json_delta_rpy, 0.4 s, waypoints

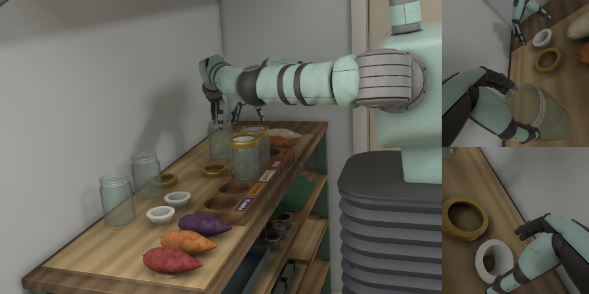R 567 -430 69, 0 1 -100, 94 34 0, 81, tips 13 -8 104, 18 87 105, 4 87 105. L 577 -183 132, 0 0 -100, -49 87 0, 61, tips 13 -4 105, 18 -78 106, 3 -77 105. Base. Camera -17 1247 539, 37 -88 -30, -93 -36 -9

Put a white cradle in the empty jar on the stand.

{"right": {"position": {"x": -0.4, "y": 0.2, "z": 0.2}, "rotation": {"roll": 0.6, "pitch": 0.4, "yaw": -0.1}, "thumb": {"thumb_x": 0.3, "thumb_y": -0.1, "thumb_z": -0.3}, "index": {"index_x": 0.0, "index_y": -0.9, "index_z": -0.1}, "middle": {"middle_x": -0.3, "middle_y": 0.0, "middle_z": 0.1}}, "left": {"position": {"x": -34.6, "y": -2.1, "z": 36.1}, "grip": 0.57, "thumb": {"thumb_x": 0.6, "thumb_y": -22.3, "thumb_z": -2.3}, "index": {"index_x": -0.7, "index_y": 15.9, "index_z": -0.3}, "middle": {"middle_x": 0.3, "middle_y": 8.1, "middle_z": -0.6}}, "base": {"forward": 0.2, "left": 0.1, "turn_left": 0.0}}
